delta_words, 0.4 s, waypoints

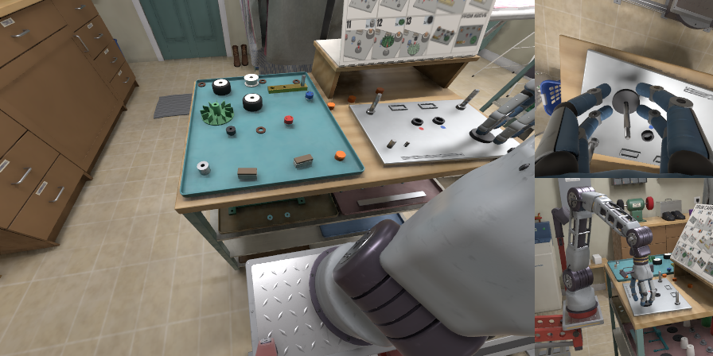R 545 276 332, 0 100 -1, -91 0 -41, 34, tips 18 -25 147, 18 25 146, -18 27 147, -18 -26 147. Base. Camera 317, 0 81 58, 100 0 0

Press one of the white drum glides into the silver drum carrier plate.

R left 3 up 42 away 3 open 1t500500500i500501500m500499500r500500500 B500500500
